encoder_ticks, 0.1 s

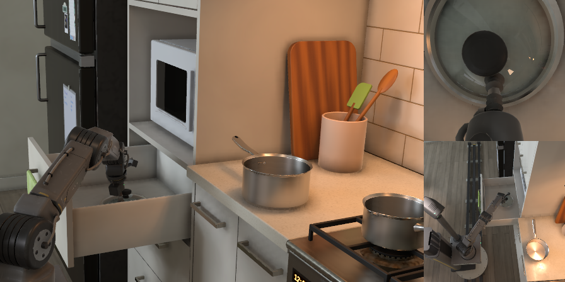R joints -44 60 20 58 -25 49 19, 472 551 29, 20 22 -96, 73 -68 0, 0. Torso joints 260. Base. Camera -126 -1318 796, 43 86 -27, 90 -44 4
1545,2726,2272,2705,1767,2605,2260,0,260,0,0,2048

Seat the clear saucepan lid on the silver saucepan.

1545,2708,2275,2713,1772,2617,2260,0,260,0,0,2048
